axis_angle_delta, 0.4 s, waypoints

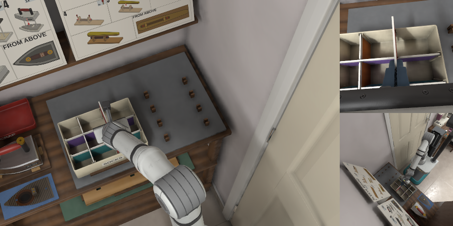R 567 80 128, 59 -1 -81, -2 -100 -1, 2. Base. Camera -128 170 1505, 42 -19 -89, -41 -91 0

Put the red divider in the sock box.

position: 0.0 0.0 -4.0; rotation: -0.32 -0.88 -0.35 1.5; gripper: 0.0
base: 0.0 0.0 0.0
